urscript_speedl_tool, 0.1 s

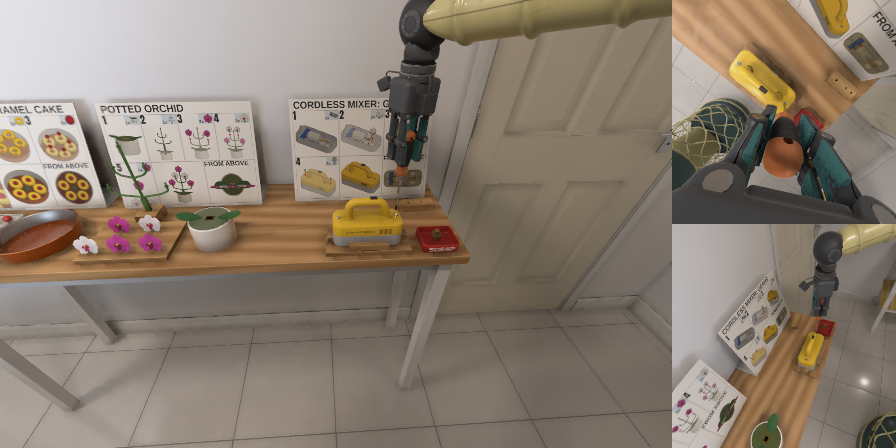R 149 261 595, -1 100 2, 89 0 46, 30. Camera 515, 0 61 79, 100 0 0

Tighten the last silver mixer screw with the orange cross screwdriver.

speedl(in_tool([-0.013, 0.002, 0.001, 0.03, 0.01, -2.17]), a=5)
rq_move(206)
